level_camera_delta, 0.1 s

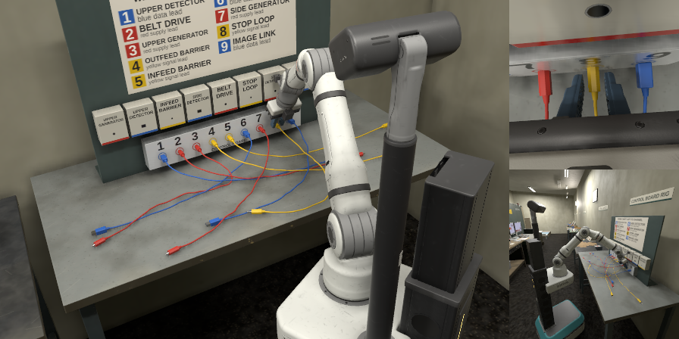R 33 858 1628, -23 87 45, 89 0 45, 24. Base. Camera 936, -3 54 84, 100 6 0

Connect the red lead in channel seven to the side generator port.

R511479479500500500500 B500500500
